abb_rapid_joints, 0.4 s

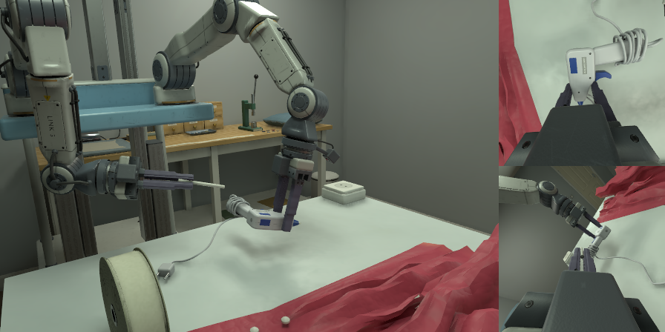R joints -3 68 125 -60 -88 45, 669 49 1039, 42 90 -14, 45 -34 -83, 5. L joints 9 64 77 19 47 -120, 785 202 952, -5 -25 -97, -99 13 2, 36. Torso joints 875. Camera 1362 -214 1242, -83 50 -23, 52 85 -4
T_ROB_R: MoveAbsJ [-3.3,68.0,125.0,-60.5,-88.4,45.4], vmax, fine, tool0;
T_ROB_R: g_MoveTo 5.4;
T_ROB_L: MoveAbsJ [8.5,63.8,76.5,19.3,46.8,-120.2], vmax, fine, tool0;
T_ROB_L: g_MoveTo 36.3;
Set_torso [874.6];

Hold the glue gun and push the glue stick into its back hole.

T_ROB_R: MoveAbsJ [-2.7,73.4,107.4,-61.9,-82.4,56.0], vmax, fine, tool0;
T_ROB_R: g_MoveTo 0.0;
T_ROB_L: MoveAbsJ [10.7,64.7,74.4,19.4,49.9,-126.8], vmax, fine, tool0;
T_ROB_L: g_MoveTo 26.3;
